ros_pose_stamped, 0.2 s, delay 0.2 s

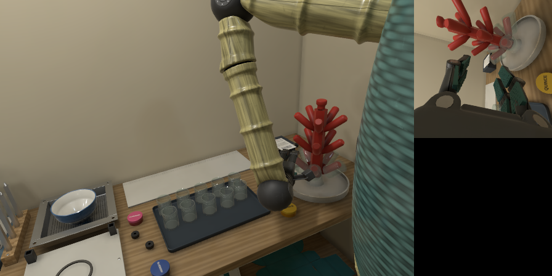R 480 -244 207, 39 -90 -19, -6 19 -98, 62. Camera 72 430 673, 70 -58 -42, -67 -74 -9
pose: {position: {x: 0.4796, y: -0.2439, z: 0.2073}, orientation: {x: -0.148, y: 0.758, z: -0.621, w: 0.133}}
gripper: {position: 0.0617}

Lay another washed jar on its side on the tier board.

pose: {position: {x: 0.5461, y: -0.1668, z: 0.2225}, orientation: {x: -0.027, y: 0.804, z: -0.560, w: 0.198}}
